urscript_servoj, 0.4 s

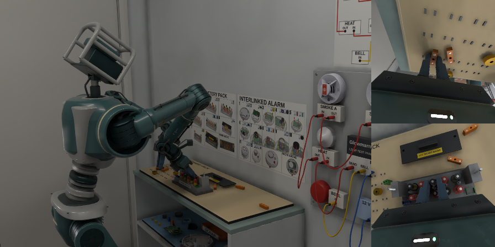R joints 108 -2 -131 112 -127 64 -50, 442 7 65, 62 0 -78, 0 -100 0, 19. L joints 97 51 -123 89 -78 75 29, 438 328 29, -24 2 -97, -7 -100 -1, 15. Torso joints 397. Base. Camera -473 -1561 646, 48 85 -19, 87 -50 -3
servoj([1.8917, -0.0296, -2.2884, 1.9547, -2.2236, 1.1221, -0.8714]) # right
rq_move(211) # right
servoj([1.6943, 0.8962, -2.1448, 1.5533, -1.3530, 1.3072, 0.4992]) # left
rq_move(219) # left
set_torso([0.397])
set_base([0.000, 0.000, 0.0000])

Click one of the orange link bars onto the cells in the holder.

servoj([1.8989, -0.0266, -2.2841, 1.9590, -2.2175, 1.1222, -0.8758]) # right
rq_move(191) # right
rq_move(255) # left
